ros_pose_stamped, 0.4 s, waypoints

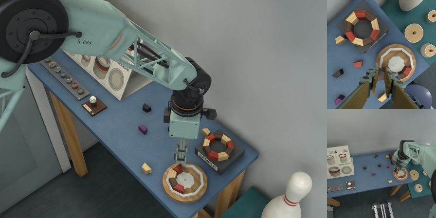R 781 -110 88, -1 2 -100, -76 -65 0, 18. Base. Camera 279 -566 1069, 45 49 -75, 74 -68 0
pose: {position: {x: 0.7806, y: -0.1104, z: 0.0885}, orientation: {x: -0.907, y: 0.421, z: 0.008, w: 0.005}}
gripper: {position: 0.0180}
base: {forward: 0.0000, left: 0.0000, turn_left: 0.000}

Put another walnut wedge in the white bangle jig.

pose: {position: {x: 0.7897, y: -0.1352, z: 0.0840}, orientation: {x: -0.907, y: 0.421, z: 0.001, w: 0.000}}
gripper: {position: 0.0135}
base: {forward: 0.0002, left: -0.0001, turn_left: 0.000}
